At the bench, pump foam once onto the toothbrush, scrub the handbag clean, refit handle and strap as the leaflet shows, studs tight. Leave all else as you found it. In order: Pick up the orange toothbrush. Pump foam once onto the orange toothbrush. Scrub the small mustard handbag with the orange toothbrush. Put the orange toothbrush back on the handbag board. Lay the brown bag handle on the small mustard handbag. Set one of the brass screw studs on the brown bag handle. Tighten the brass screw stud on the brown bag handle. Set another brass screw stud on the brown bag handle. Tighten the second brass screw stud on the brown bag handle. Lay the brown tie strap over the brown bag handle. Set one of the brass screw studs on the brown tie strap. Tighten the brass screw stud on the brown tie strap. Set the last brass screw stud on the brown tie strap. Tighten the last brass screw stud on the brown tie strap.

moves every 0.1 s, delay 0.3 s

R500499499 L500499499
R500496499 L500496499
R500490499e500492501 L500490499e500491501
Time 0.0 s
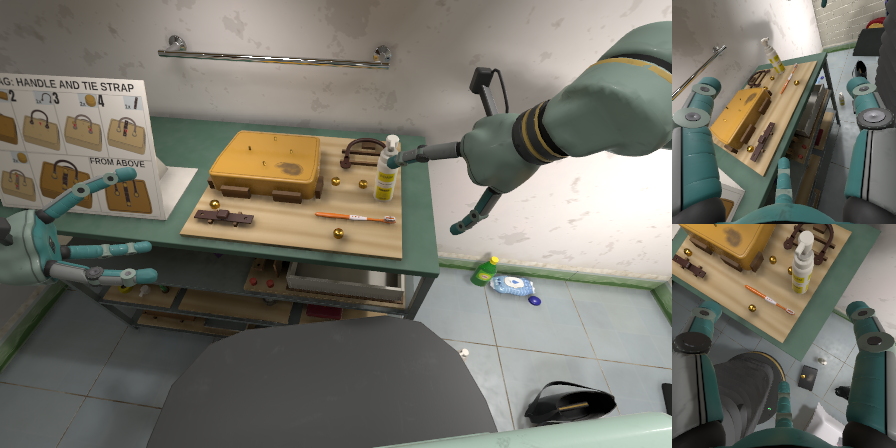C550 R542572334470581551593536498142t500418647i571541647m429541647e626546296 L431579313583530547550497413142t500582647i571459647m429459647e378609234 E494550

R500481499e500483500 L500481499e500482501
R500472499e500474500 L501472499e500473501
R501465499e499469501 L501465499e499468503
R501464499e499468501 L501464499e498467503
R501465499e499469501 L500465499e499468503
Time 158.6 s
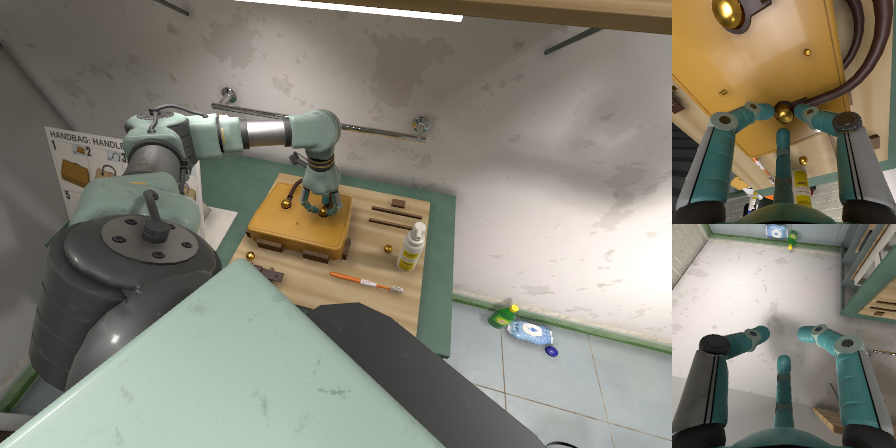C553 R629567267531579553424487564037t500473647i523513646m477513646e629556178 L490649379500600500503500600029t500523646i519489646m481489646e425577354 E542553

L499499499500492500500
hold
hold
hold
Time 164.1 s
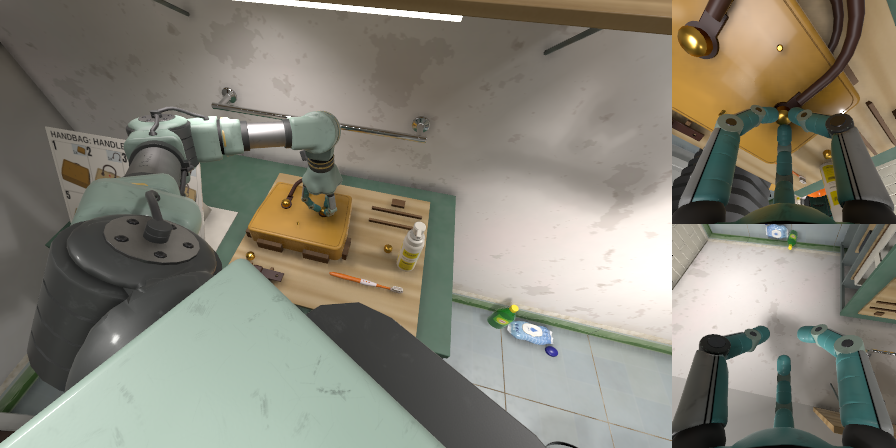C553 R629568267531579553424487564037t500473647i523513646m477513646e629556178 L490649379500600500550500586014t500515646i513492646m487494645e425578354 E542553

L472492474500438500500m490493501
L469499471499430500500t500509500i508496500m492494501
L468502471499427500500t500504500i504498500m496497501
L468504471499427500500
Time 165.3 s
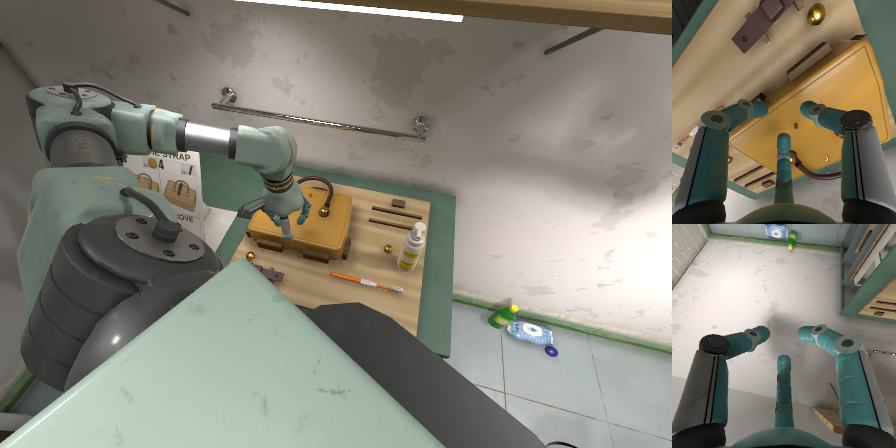C553 R629567267531579553424487564037t500473647i523513646m477513646e629556178 L467646359501600501403500522043t500530646i525485646m474485646e402560343 E542553

L469511471499428500500
L471512473499432500500
L474513476500442500500
L480513481500454500500
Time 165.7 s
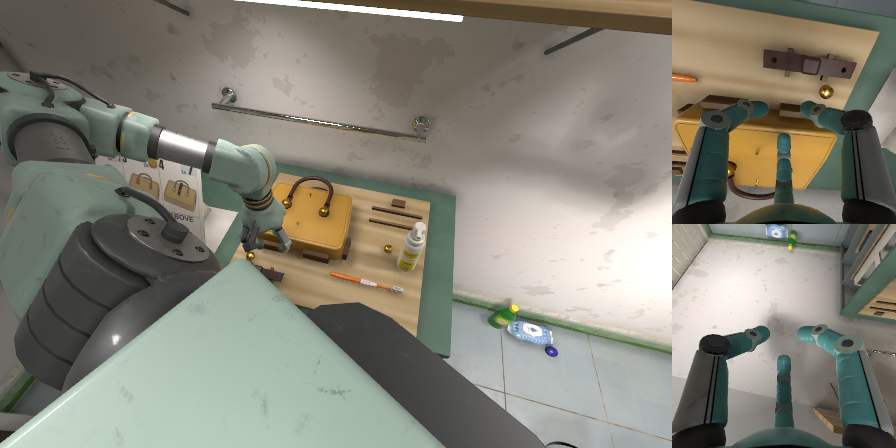C553 R629567267531579553424487564037t500473647i523513646m477513646e629556178 L458649351500600501411500454043t500530646i525485646m474485646e398555340 E542553

L487509488500470500500
hold
L498501497
hold
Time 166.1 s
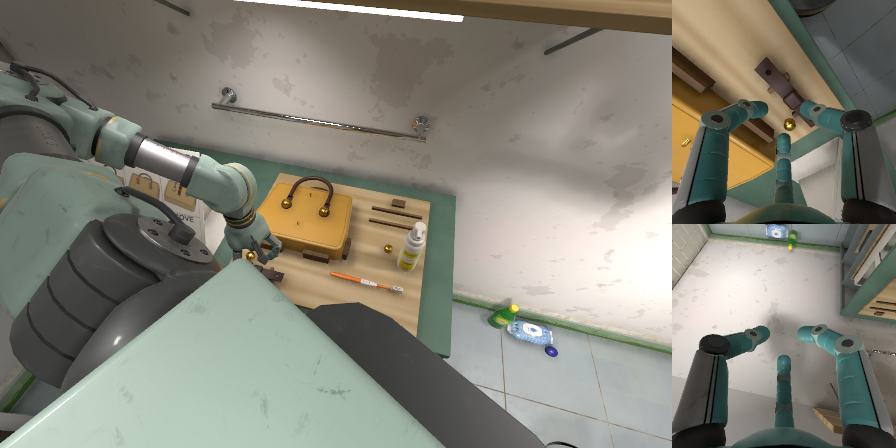C553 R629567267531579553424487564037t500473647i523513646m477513646e629556178 L449654343500600500464500407043t500530646i525485646m474485646e395551338 E542553

hold
hold
hold
hold
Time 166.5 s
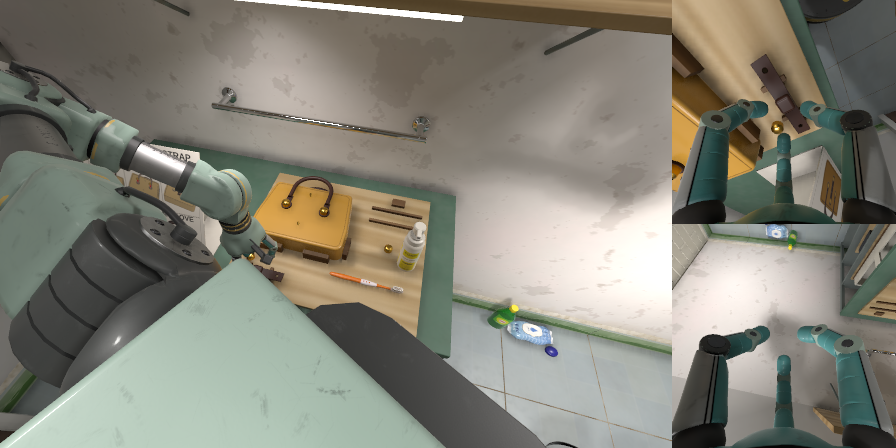C553 R629567267531579553424487564037t500473647i523513646m477513646e629556178 L448655342500600500472500404043t500530646i525485646m474485646e395551337 E542553

hold
L499500499
hold
hold
L500499499
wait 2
L500507498
L500516496
L499522496500499500500
L499521497
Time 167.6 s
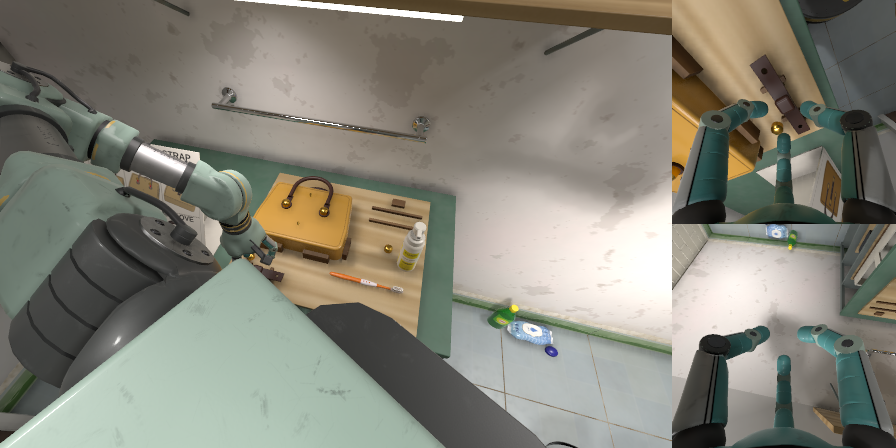C553 R629567267531579553424487564037t500473647i523513646m477513646e629556178 L448655342500600500472500404043t500530646i525485646m474485646e395551338 E542553

L499514498
hold
hold
hold
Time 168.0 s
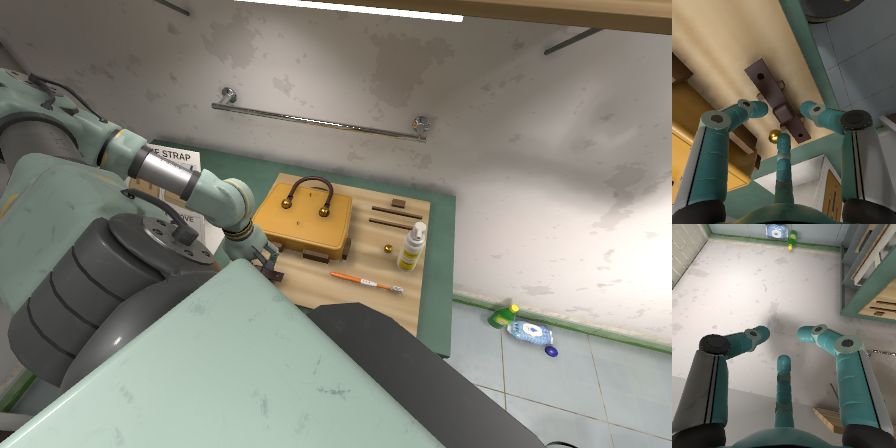C553 R629567267531579553424487564037t500473647i523513646m477513646e629556178 L448661341500600500473500404043t500530646i525485646m474485646e396555339 E542553

hold
L500499499t500496500i496502500m503502500
hold
Lt500496500m503502500
Lt500496500i496502500m503502500
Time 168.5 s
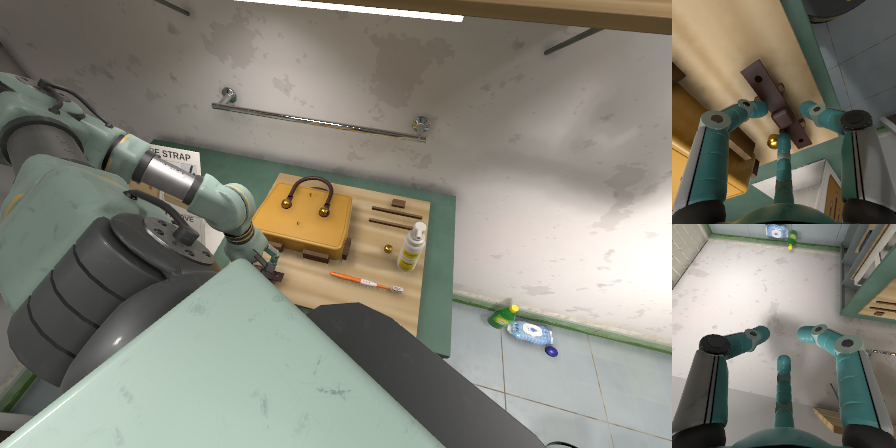C553 R629567267531579553424487564037t500473647i523513646m477513646e629556178 L448663341500600500473500404043t500530646i525485646m474485646e396556339 E542553

Lt500496500i497502500m503502500
Lt500496500i497502500m503502500
Lt500496500i496502500m504502500
Lt500496500i496502500
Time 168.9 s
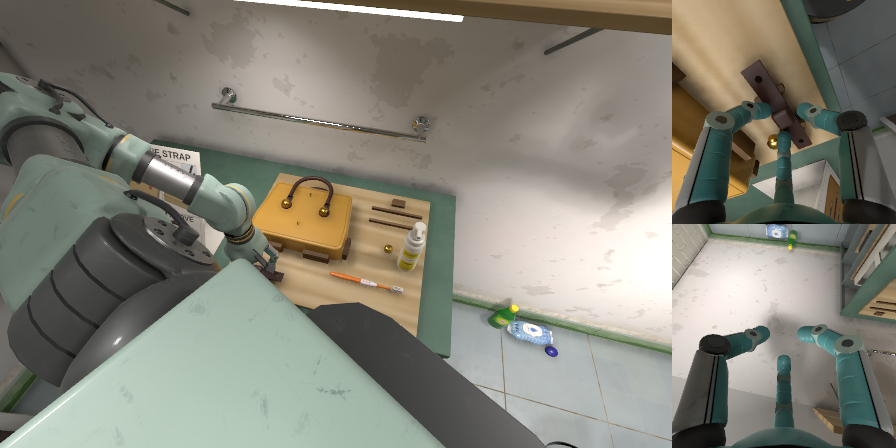C553 R629567267531579553424487564037t500473647i523513646m477513646e629556178 L448663341500600500473500404033t500524646i521488646m477487646e396556339 E542553

Lt500496500i501500500m499499500
Lt500496500m499499500
Lt500498499i495502498m504502498
Lt500496498i491505497m509505497
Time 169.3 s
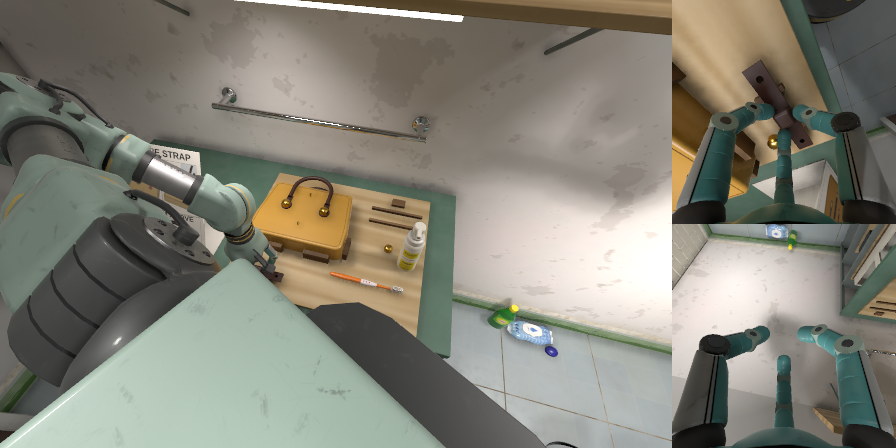C553 R629567267531579553424487564037t500473647i523513646m477513646e629556178 L448663341500600500473500404027t500520646i519489647m479489647e396556339 E542553

Lt500493497i487507495m513507495
Lt500493497
hold
hold
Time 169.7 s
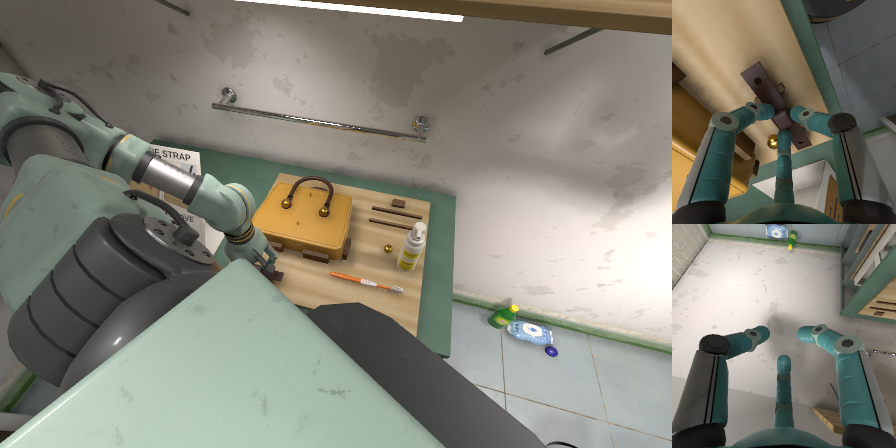C553 R629567267531579553424487564037t500473647i523513646m477513646e629556178 L448663341500600500473500404024t500517646i518491646m480489646e396556339 E542553

L500493499
L500483499
L502471502501504500500
L506461507501510500500
L513459514500519500500
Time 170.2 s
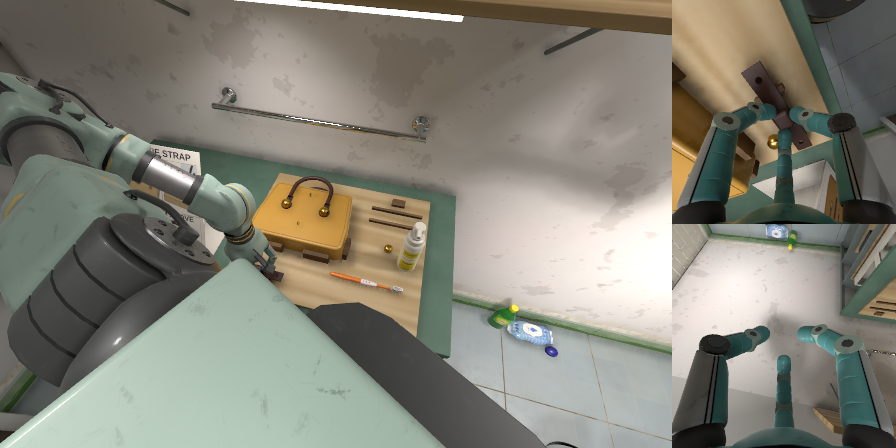C553 R629567267531579553424487564037t500473647i523513646m477513646e629556178 L448663341500600500473500404023t500516646i518491646m480490646e396556339 E542553

L520465522500529500500
L526473528499536500500
L529481532500540500500
L530485533500542500500
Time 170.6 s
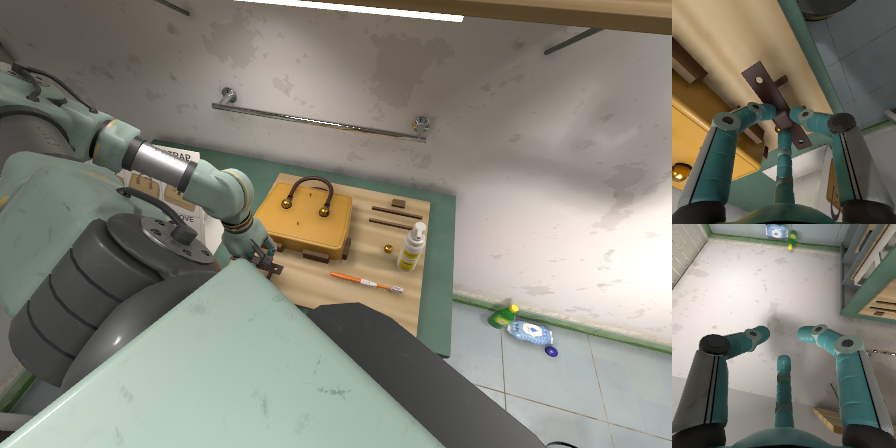C553 R629567267531579553424487564037t500473647i523513646m477513646e629556178 L450653343500600501465500406023t500516646i518491646m480490646e395550338 E542553

L531488533500542499500
L530489533500543500500
L530490533500542500500
L530491533501542500500e526522518
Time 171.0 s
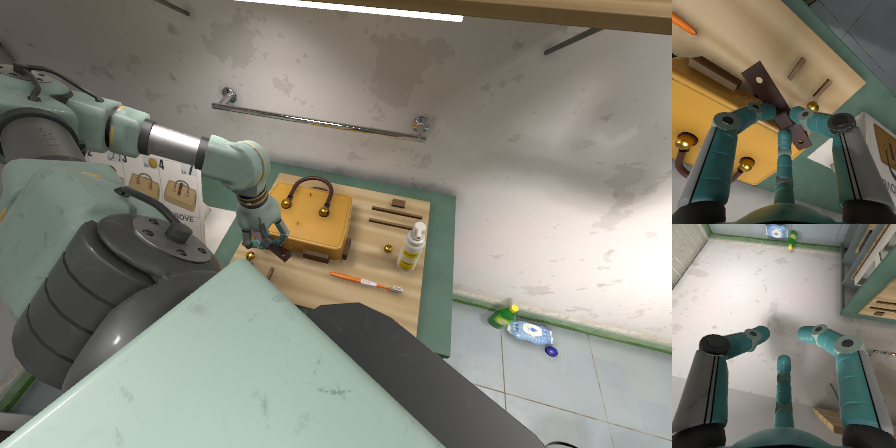C553 R630567267531579553424487564037t500473647i523513646m477513646e629556178 L458646352500600500431500428023t500516646i518491646m480490646e397554340 E542553

L530492533501542500500e528521518
L530494533501542500500
L528495531500540500500
L525500527500535500500
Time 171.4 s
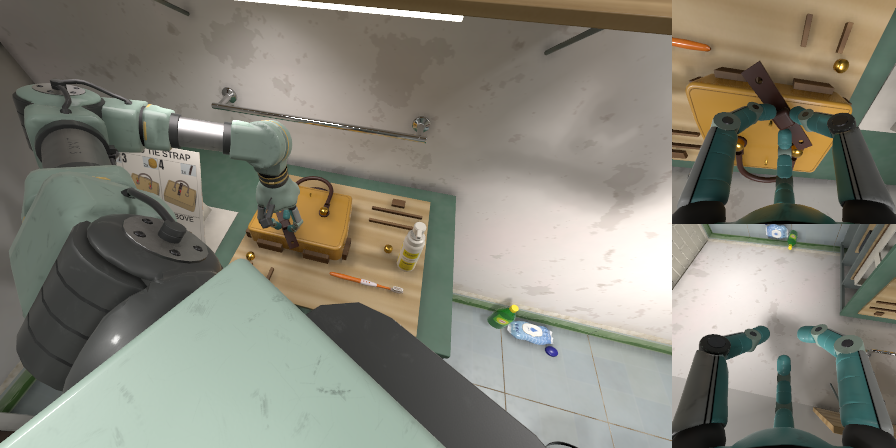C553 R629567267531579553424487564037t500473647i523513646m477513646e629556178 L469643364500600500404500472023t500516646i518491646m480490646e406563346 E542553

L520505522500529500500
L514507515501520500500
L507505508
L503502503501505500500
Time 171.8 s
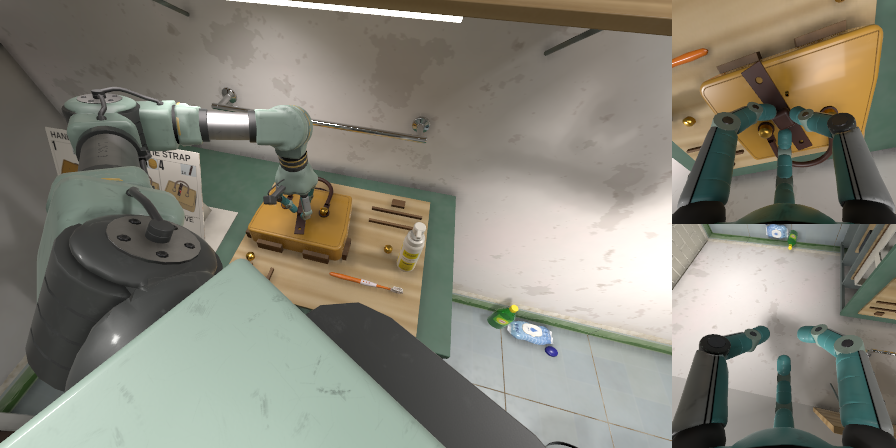C553 R633569264530579554423487563037t500473647i523513646m477513646e633558174 L480643368500600499400500509023t500516646i518491646m480490646e415569344 E542553

hold
hold
hold
L493501506499500499500
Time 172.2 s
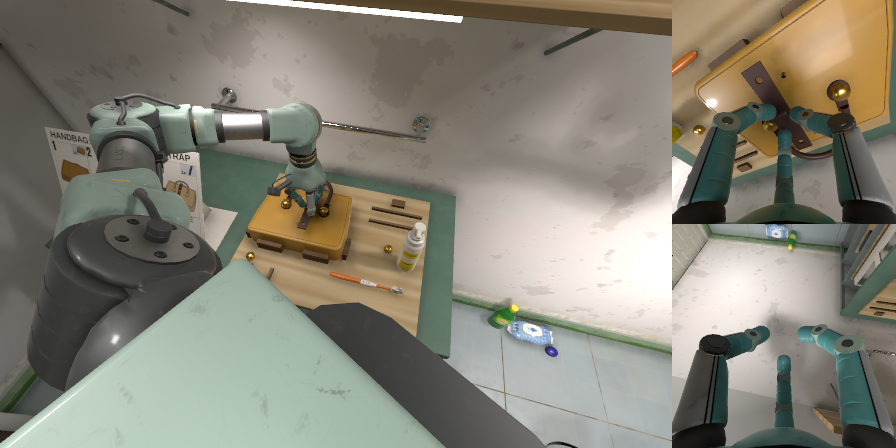C553 R633569264530579554423487563037t500473647i523513646m477513646e633557174 L483645372500600500403500526023t500516646i518491646m480490646e419573345 E542553

L487504512498500498500
L484507515498501498500
L486509512498501498500
L491508507
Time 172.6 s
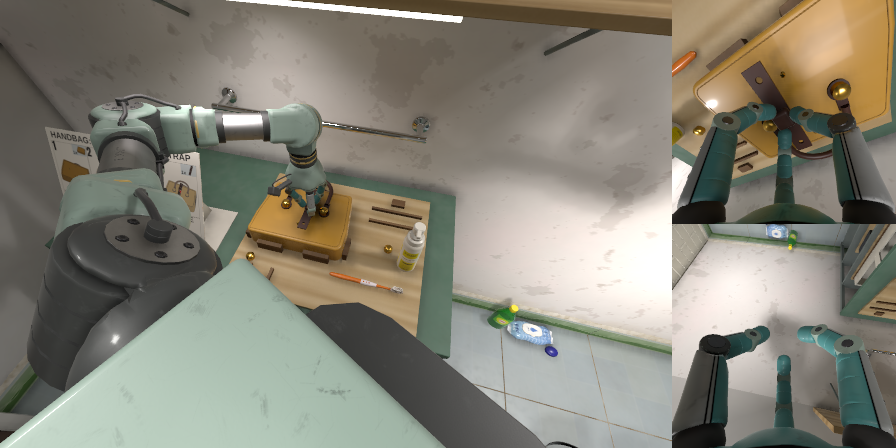C553 R633569264530579554423487563037t500473647i523513646m477513646e633558174 L482646374501600499404501527023t500516646i518491646m480490646e419572345 E542553

L496506503
hold
L499501499
L499500498
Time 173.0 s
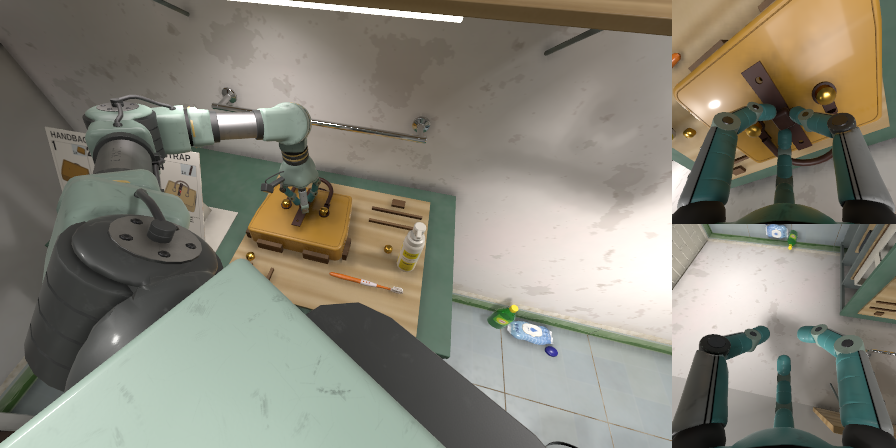C553 R633569264530579554423487563037t500473647i523513646m477513646e633558174 L479649377502600497404503527023t500516646i518491646m480490646e418573345 E542553

hold
L501499498
L501499499
L501499500
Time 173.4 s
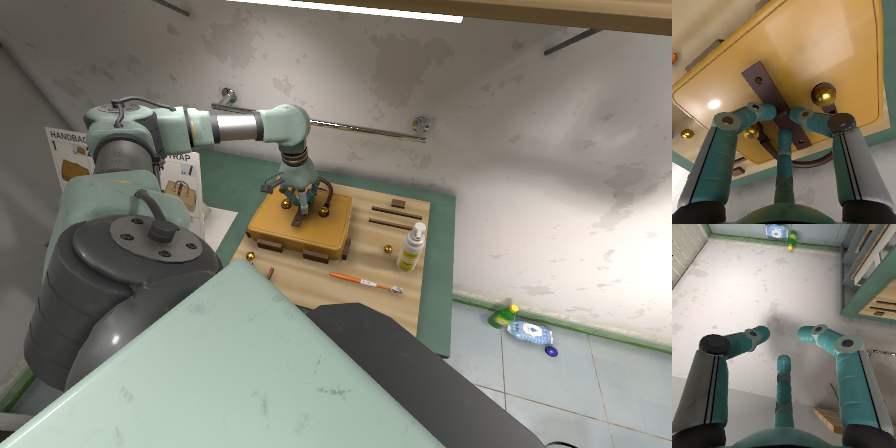C553 R633569264530579554423487563037t500473647i523513646m477513646e633558174 L478650377502600497404503527023t500516646i518491646m480490646e418573344 E542553

L500500501
Lt500495497i488505494
L499500499
hold
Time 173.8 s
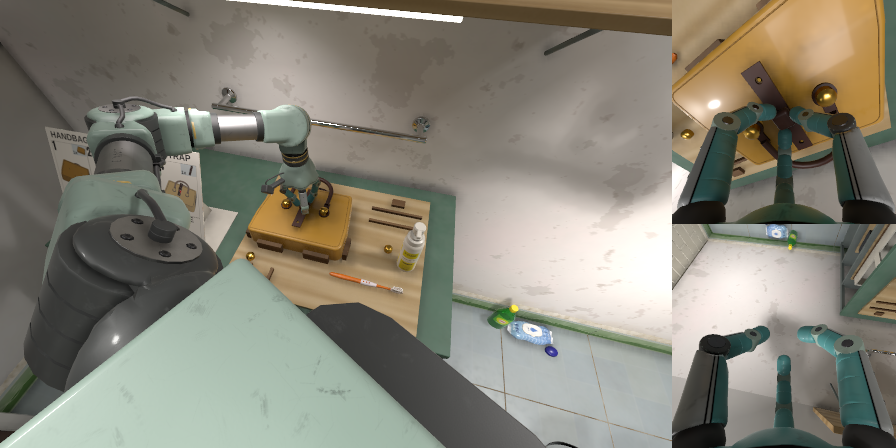C553 R633569264530579554423487563037t500473647i523513646m477513646e633558174 L479650377502600497404503527023t500516646i518491646m480490646e418573345 E542553

hold
hold
hold
L500500498
L500502498
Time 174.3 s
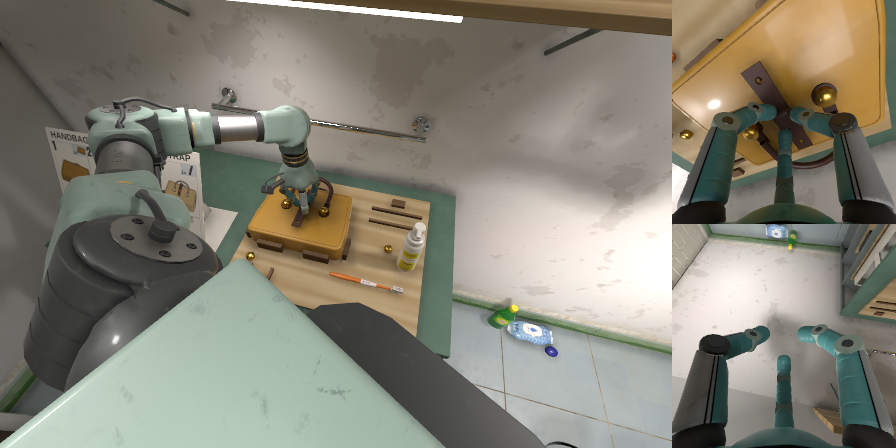C553 R633569264530579554423487563037t500473647i523513646m477513646e633558174 L479650377502600497404503527023t500517645i517491646m480490646e418573345 E542553

L500504498
L500505499
hold
hold
hold
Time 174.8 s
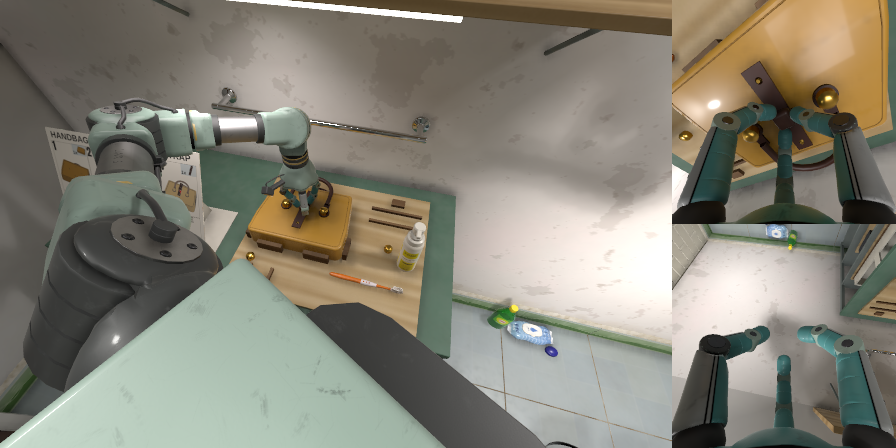C553 R633569264530579554423487563037t500473647i523513646m477513646e633558174 L479651377502600497404503527023t500517645i517491646m480490646e418574344 E542553

hold
Lt500497499i494502498m506502498
Lt500499500i499500500m501500500
Lt500502500i501499500m499499500
Lt500503500i502499500m498499500
Lt500504500i503498500m497498500
Lt500504500i503498500m497498500
Lt500504500i503498500
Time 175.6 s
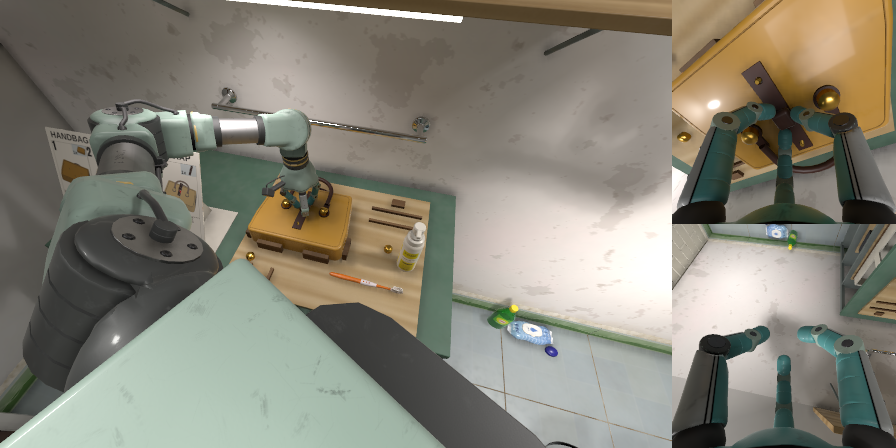C553 R633569264530579554423487563037t500473647i523513646m477513646e633558174 L479652377502600497404503527026t500518646i519490647m479489646e418574344 E542553

L499499499t500504501i502498500m500499500
Lt500504501
Lm501499500
Li501499500
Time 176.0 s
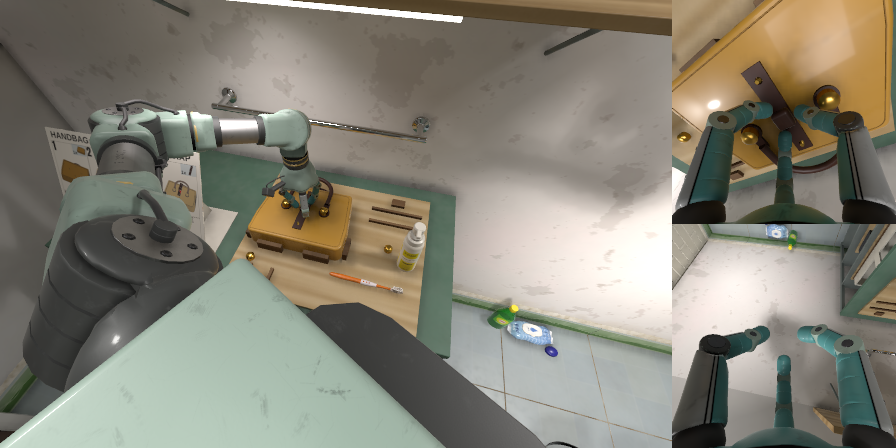C553 R633569264530579554423487563037t500473647i523513646m477513646e633558174 L479652377502600497404503527033t500522646i522489646m476488646e418574344 E542553

Lt500501500
L500495499
L500488499
L500482499
L500479499
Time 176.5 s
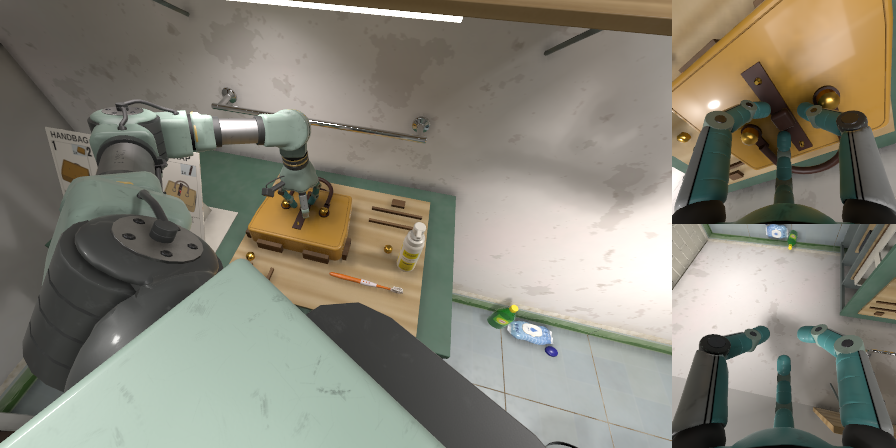C553 R633569264530579554423487563037t500473647i523513646m477513646e633558174 L479652377502600497404503527037t500526646i523487647m477487646e418574344 E542553

L499482499
hold
L499494499
hold
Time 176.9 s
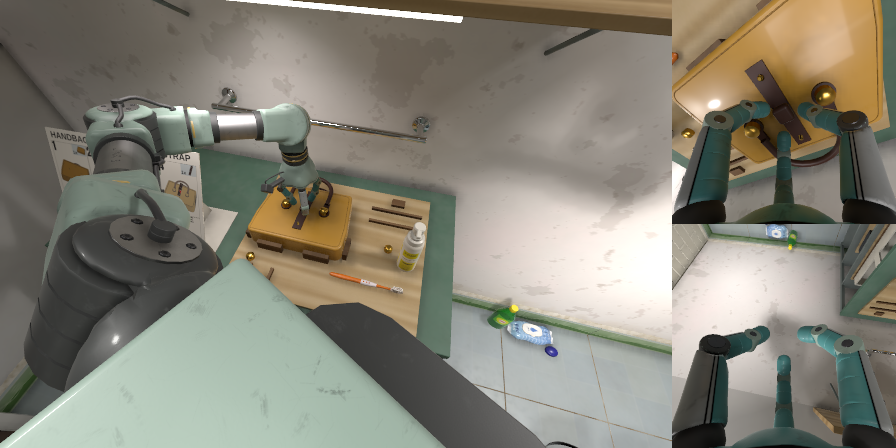C553 R633569264530579554423487563037t500473647i523513646m477513646e633558174 L479648377502600497404503527037t500527646i524487647m477487646e417572344 E542553

hold
L509492495500501500500t500496500i496502500m503502500
L521487490501503500500t500498499i496502499m503502499
L538487484501506500500t500494498i492504497m507504497
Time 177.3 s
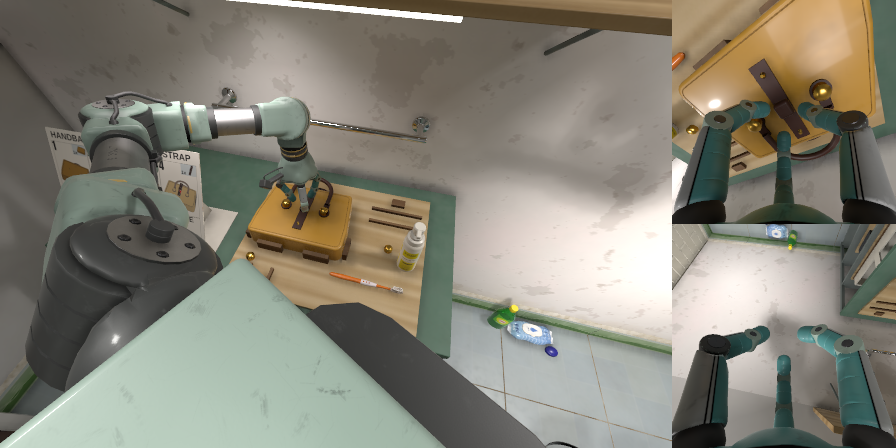C553 R633569264530579554423487563037t500473647i523513646m477513646e633558174 L479646377502600497404503527037t500527646i524487647m477487646e417571345 E542553

L551492478501508501500t500499500i499500500m501500500
L560500475501509501500t500497500i496502499m503502499
L564506474501509501500t500501502i502499502m499499502
L564513473501509500500t500499500i498501500m501501500
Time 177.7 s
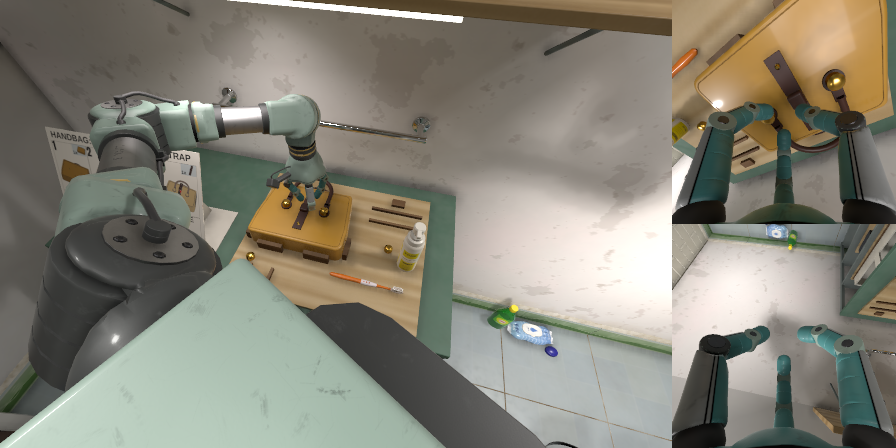C553 R633569264530579554423487563037t500473647i523513646m477513646e633558174 L488643373502600498405503532026t500522645i518490645m482489645e422573347 E542553

L564517473501509500500t500501500i502499501m498499501
L563521473501509500500m499500501
L562523474501509501500
L560525475501509501500
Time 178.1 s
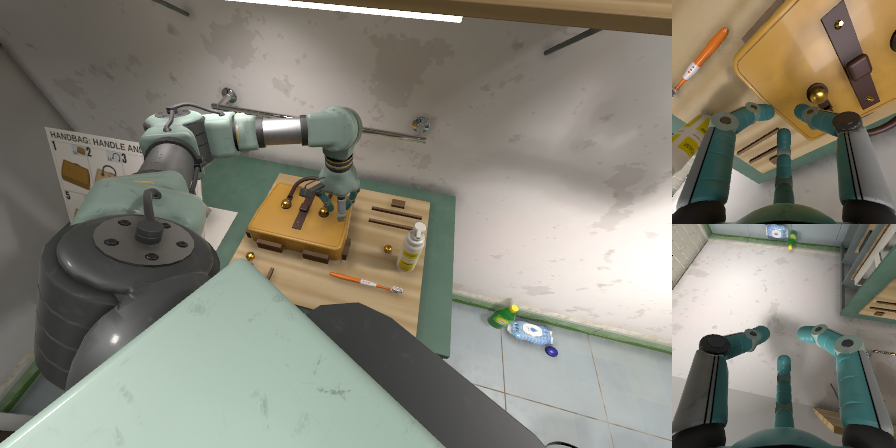C553 R633569264530579553423487563037t500473647i523513646m477513646e633558174 L508646365501600499409501541027t500522646i518490646m481489646e438581351 E542553

L556525476501508500500
L547523480501507500500t500500501
L535520484501505500500
L521513490
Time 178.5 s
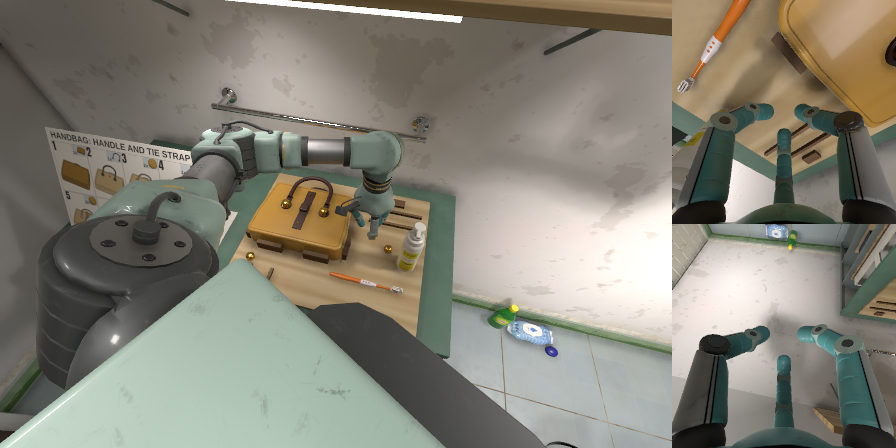C553 R633569264530579554423487563037t500473647i523513646m477513646e633557174 L527654358500600499413500550029t500523646i519489646m480489647e457590351 E542553

hold
hold
hold
hold
